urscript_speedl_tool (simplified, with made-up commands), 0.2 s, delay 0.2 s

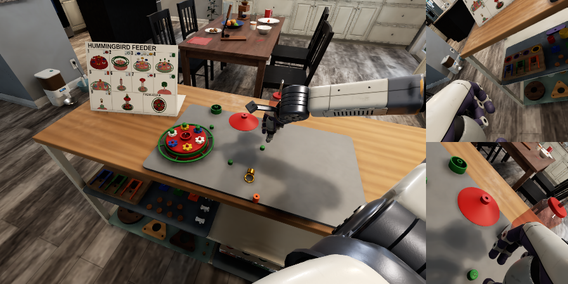R 191 461 521, 0 100 0, 6 0 100, 27, tips 15 26 124, 24 68 125, 6 68 125, -10 40 66, -22 39 60. L -503 470 69, -1 100 9, 14 9 -99, 23, tips 17 -20 106, 16 -73 108, 6 -44 74, -10 -40 66, -21 -39 59. Base. Head -33 44. Camera 546, 0 69 72, 100 0 0

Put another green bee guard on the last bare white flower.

right: speedl(in_tool([0.012, 0.000, 0.103, -0.01, 0.00, -0.09]), a=5)
right: rq_move(183)
right: set_thumb([0.000, 0.000, 0.000])
right: set_index([0.000, 0.000, 0.000])
right: set_middle([0.000, 0.000, 0.000])
right: set_ring([0.000, 0.000, 0.000])
right: set_little([0.000, 0.000, 0.000])
left: speedl(in_tool([0.000, 0.000, 0.000, 0.00, 0.00, 0.00]), a=5)
left: rq_move(193)
left: set_thumb([0.000, 0.000, 0.000])
left: set_index([0.000, 0.000, 0.000])
left: set_middle([0.000, 0.000, 0.000])
left: set_ring([0.000, 0.000, 0.000])
left: set_little([0.000, 0.000, 0.000])
set_base([0.000, 0.000, 0.00])
set_head([0.00, 0.00])
